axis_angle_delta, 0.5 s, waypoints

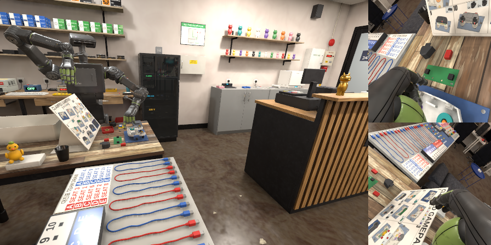R 424 -44 1106, 0 0 -100, 100 0 0, 96, tips 15 -12 123, 21 106 124, 4 106 125, -13 107 122, -28 104 102. L 551 273 822, -4 -1 -100, -73 69 2, 67, tips 15 9 124, 15 -103 125, 6 -44 74, -10 -41 66, -21 -39 60. Base. Camera 1747 138 1244, -86 40 -32, 41 91 4

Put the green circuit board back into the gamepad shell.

right position: 0.0 0.0 0.0
left position: 5.5 -7.6 -1.6; rotation: 0.03 -0.06 1.00 34.5; gripper: 6.9; thumb: 0.0 0.3 0.0; index: 0.0 -0.3 -0.2; middle: 0.0 0.0 0.0; ring: 0.0 0.0 0.0; little: 0.0 0.0 0.0
